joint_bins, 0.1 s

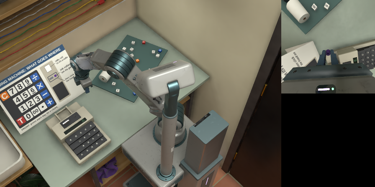R joints -43 29 -29 108 18 48 -73, 510 168 137, 0 0 -100, -98 21 0, 15. Torso joints 541. Base. Camera -530 623 1674, 45 -35 -82, -65 -76 -3

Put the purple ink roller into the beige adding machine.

119 127 132 127 124 129 134 16 128 128 128 128
